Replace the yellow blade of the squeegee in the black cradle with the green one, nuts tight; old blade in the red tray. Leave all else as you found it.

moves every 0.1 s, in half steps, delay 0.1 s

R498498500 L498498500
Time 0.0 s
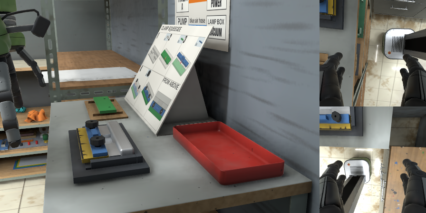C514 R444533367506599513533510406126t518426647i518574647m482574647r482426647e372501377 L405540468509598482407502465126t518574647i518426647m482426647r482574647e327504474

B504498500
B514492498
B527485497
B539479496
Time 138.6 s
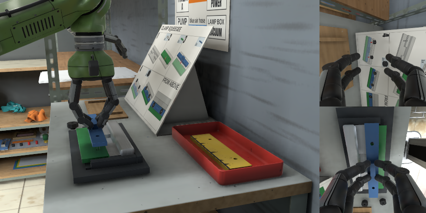C514 R465551425499600500404499471006t518489646i518511646m482511646r482489646e403505383 L464532527561571534571432515055t518535646i518465647m482465646r482535647e363517471

R496510497498498498500
R496508499
R498508500
R498510498t500517491i500475487m500479490r500521489
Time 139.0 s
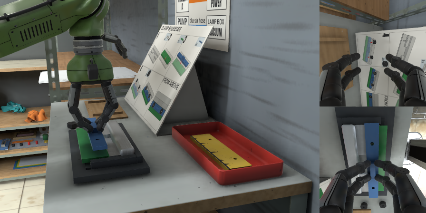C514 R465553425501600499404501471006t518489646i518511646m482511646r482489646e402506383 L464532527561571534571432515055t518535646i518465647m482465646r482535647e363517471

R498510498
R498508500
R498510500
R498508498
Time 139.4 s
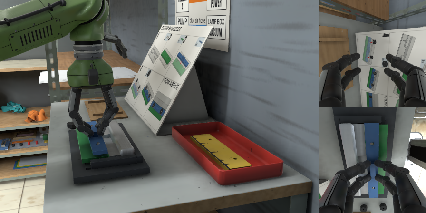C514 R465556425501600500404501471006t518489646i518511646m482511646r482489646e402507383 L464532527561571534571432515055t518535646i518465647m482465646r482535647e363517471

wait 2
R498500500t500515493i500478489m500482491r500518491
R498502500t500506497i500491496m500492497r500508497
Rt500499500i500500501m500501500r500499500
R498500500t500499500i500501500
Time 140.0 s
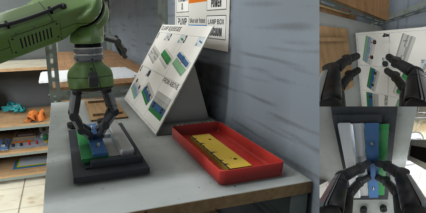C514 R465557425501600499404501471007t518489646i518512646m482512646r482488646e402508383 L464532527561571534571432515055t518535646i518465647m482465646r482535647e363517471

R498492500t500499500i500501500m500501500r500499500
R498482500t500498500i500502500m500502500r500498500
R500470502500498500500t500496500i500505500m500504500r500496500
R497464508500492500500t500492500i500509500m500508500r500492500
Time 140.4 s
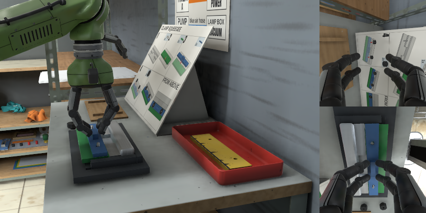C514 R465554425501600500404501471012t518486646i518514647m482514646r482486646e402507383 L464533527561571534571432515055t518535646i518465647m482465646r482535647e363517471

R495462526500478500500t500493500m500507500r500493500
R494466546498462500500t500495500r500495500
R493478572500442500500m500503501
R492490590500426500500
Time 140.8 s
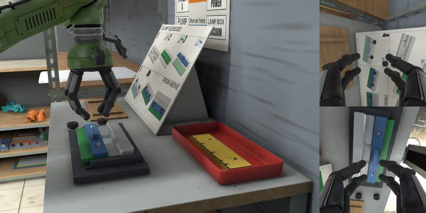C514 R464547433501600499413500450028t518478646i518522647m482521646r482479646e404503386 L464532527561571534571432515055t518535646i518465647m482465646r482535647e363517471

R490496600500420500500r500499500
R489498604502416502500
R489498606502414502500
R490498602502416500500
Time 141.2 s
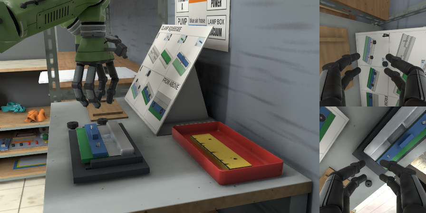C514 R462546455500600499459499409029t518478646i518522647m482523647r482478646e411498397 L464532527561571534571432515055t518535646i518465647m482465646r482535647e363517471

R491508596504422499500
R491522586504430499500
R494538556504452501500
R497546526504476499500
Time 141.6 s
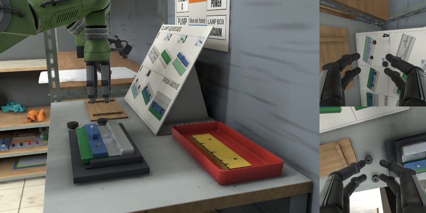C514 R460550475500600499513499401029t518478646i518522647m482523647r482478646e416494411 L464533528561571534571432515055t518535646i518465647m482465646r482535647e363517471

R499538508504492499500
R500524500
R499510496
hold
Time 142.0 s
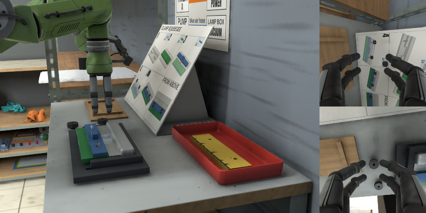C514 R460557478500600500520500402029t518478646i518523647m482523647r482478646e417496414 L464532527561571534571432515055t518535646i518465647m482465646r482535647e363517471

hold
R500500498500500500500
hold
hold
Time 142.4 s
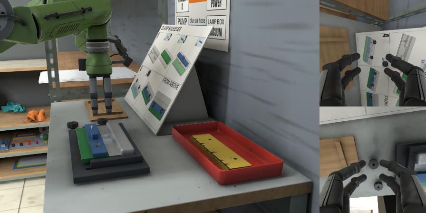C514 R460557477500600500519500402029t518478646i518523647m482523647r482478646e417497413 L464532527561571534571432515055t518535646i518465647m482465646r482535647e363517471

R501506496
R501514496500498500500
R501522496
R499526496
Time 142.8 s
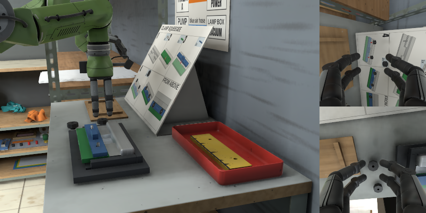C514 R461560477500600500520500402029t518478646i518523647m482523647r482478646e417497413 L464532527561571534571432515055t518535646i518465647m482465646r482535647e363517471

R499524496
R498518498
R500512498
R498510498
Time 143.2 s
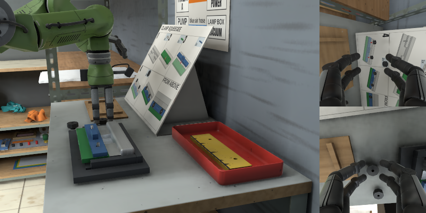C514 R461565477500600500520500402029t518478646i518523647m482523647r482478646e417499413 L464532527561571534571432515055t518535646i518465647m482465646r482535647e363517471

hold
hold
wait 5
R499498496
hold
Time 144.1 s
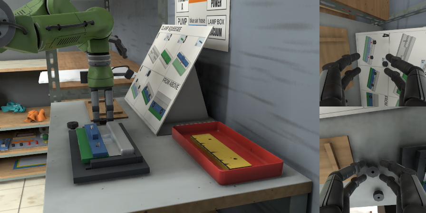C514 R461566477500600500520500402029t518478646i518523647m482523647r482478646e417499413 L464532527561571534571432515055t518535646i518465647m482465646r482535647e363517471

hold
R500500498
Rt500502501i500497500m500496500r500502501
R498498498t500504501i500495500m500494500r500504501
R496498499t500505500i500495500m500494500r500505500
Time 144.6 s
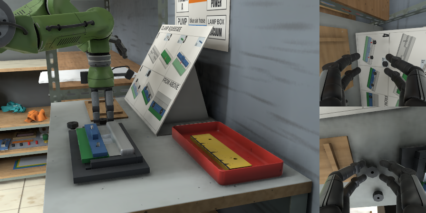C514 R461566477500600500520500402028t518478647i518522647m482522647r482478647e417499413 L464532527561571534571432515055t518535646i518465647m482465646r482535647e363517471

Rt500506500i500495500m500494500r500506500
R496500497t500506500i500495500m500494500r500506500
Rt500506500i500495500m500494500r500506500
R498498498t500506500i500494500m500494500r500506500
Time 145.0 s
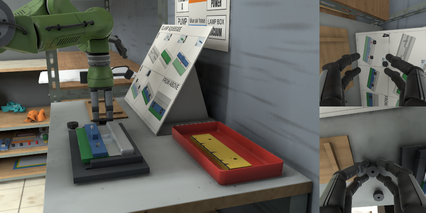C514 R461566477500600500520500402015t518485647i518516647m482515647r482484647e417500413 L464532527561571534571432515055t518535646i518465647m482465646r482535647e363517471

Rt500506500i500494500m500494500r500506500
Rt500506500i500494500m500493500r500506500
Rt500506499i500494499m500494499r500506499
Rt500504499i500497499m500495498r500504499
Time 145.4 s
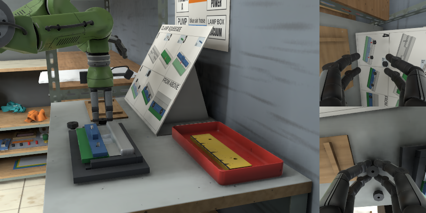C514 R461566477500600500520500402003t519491648i518510647m482510648r482490647e417500413 L464532527561571534571432515055t518535646i518465647m482465646r482535647e363517471

Rt500507497i500491496m500489495r500510496
Rt499511495i500486493m500484492r500515493
R498490498t499512494i500483492m500482491r500517491
R498480498r500516492
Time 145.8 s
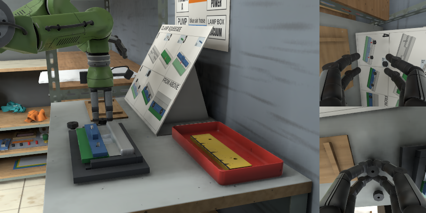C514 R461566477500600500520500402000t519494647i518508647m482506647r482493647e417500413 L464532527561571534571432515055t518535646i518465647m482465646r482535647e363517471

R498472498
R499464496500498500500
R499452492500494500500
R499444484498488500500e497472491 Le502502500
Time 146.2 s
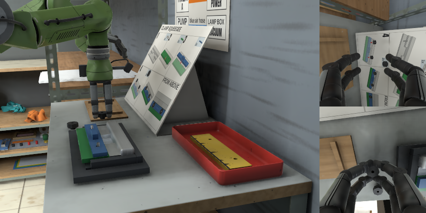C514 R460560477500600500521500402000t519495646i518507646m482505646r482494646e417498413 L464532527561571534571432515055t518535646i518465647m482465646r482535647e363517471

R500446457498470500500
R498452431500448500500
R498474410500434502500
R500490400498424502500
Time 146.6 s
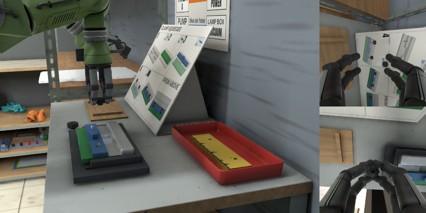C514 R461549468501600501543500410000t519495646i518507646m482505646r482494646e414494406 L464533528561571534571432515055t518535646i518465647m482465646r482535647e363517471

R500500400498424500500
R498502408498430500500e471510446
R500506423496440501500e477518459 Le502500500
R500512441496454501500
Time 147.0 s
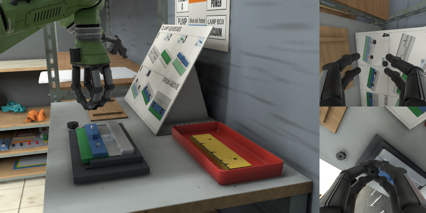C514 R461548448501600501584500445000t519495646i518507646m482505646r482494646e407494392 L464532527561571534571432515055t518535646i518465647m482465646r482535647e364518471

R500514465498472500500
R499516486
R497508495498498502500
hold
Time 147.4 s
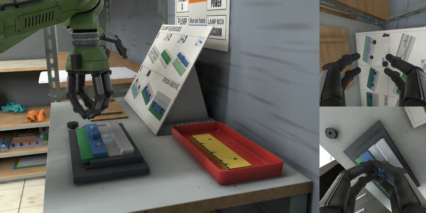C514 R461550439501600500594499466000t519495646i518507646m482505646r482494646e404496387 L464532527561571534571432515055t518535646i518465647m482465646r482535647e364517471

R498500498500500500500
hold
hold
R498506500
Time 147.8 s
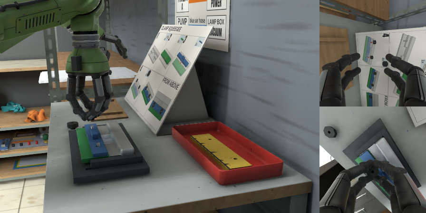C514 R461551439500600500594500466000t519495646i518507646m482505646r482494646e404496387 L464532527561571534571432515055t518535646i518465647m482465646r482535647e363517471

R498512502
R500516502
R500514500502500498500
R498512498
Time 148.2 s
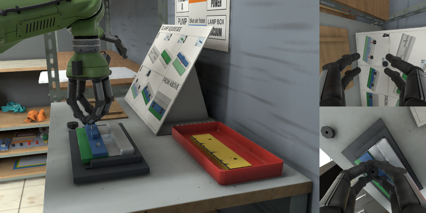C514 R461554440500600500594500466000t519495646i518507646m482505646r482494646e404497388 L464532527561571534571432515055t518535646i518465647m482465646r482535647e363517471

R498508498
hold
hold
R500500500
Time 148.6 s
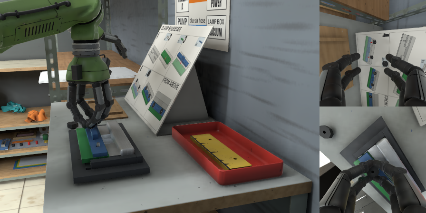C514 R461556439500600500594500466000t519496646i518507646m482505646r482494646e404498387 L464532527561571534571432515055t518535646i518465647m482465646r482535647e363517471

hold
hold
R498500500500512500500
R498500500500532500500
R498500500500560500500
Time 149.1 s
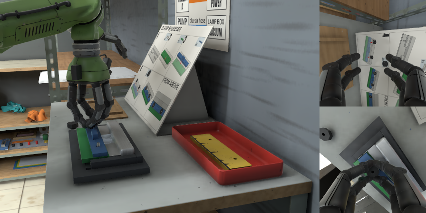C514 R461556440501600500591500459000t519496646i518506646m482505646r482494646e404498387 L464532527561571534571432515055t518535646i518465647m482465646r482535647e363517471

R498500500500584500500
R498500500500598500500
R498500500502602500500
R498500500502602500500
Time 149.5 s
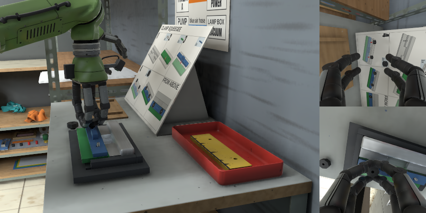C514 R461556440500600500548500412000t519496646i518506646m482505646r482494646e404501388 L464532527561571534571432515055t518535646i518465647m482465646r482535647e363517471

R498500498500602500500
R498500498500602500500
R500500500500600500500
R500500500500602500500
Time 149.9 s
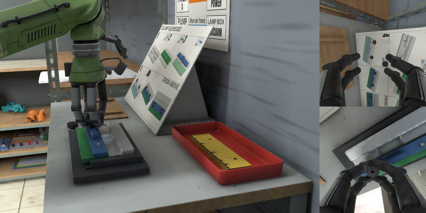C514 R461556440501600501472501404000t519496646i518506646m482505646r482494646e404505388 L464532527561571534571432515055t518535646i518465647m482465646r482535647e363517471

R498498498500602500500
R498500498500602500500
R498500500500600500500
R498498500502600500500
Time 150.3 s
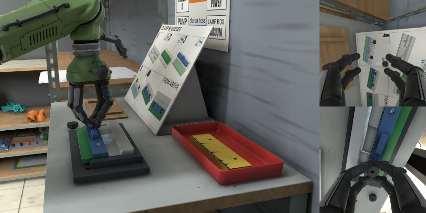C514 R461556440501600500413501451000t519496646i518506646m482505646r482494646e405508388 L464532527561571534571432515055t518535646i518465647m482465646r482535647e363517471

R498500498502602500500
R498500498500602502500
R498500500500602502500
R498500500500602500500
